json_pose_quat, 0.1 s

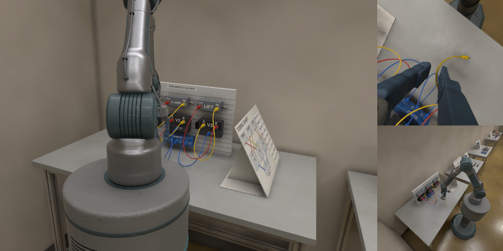R 415 169 151, 2 -19 -98, -41 89 -18, 22. Base. Camera -542 -455 593, 85 43 -31, 46 -89 3
{"arm": {"position": [0.415, 0.169, 0.151], "rotation": [0.008, 0.209, -0.973, 0.097], "gripper": 0.022}, "base": [0.000, 0.000, 0.000]}

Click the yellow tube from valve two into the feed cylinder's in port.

{"arm": {"position": [0.411, 0.177, 0.171], "rotation": [0.008, 0.243, -0.966, 0.084]}}
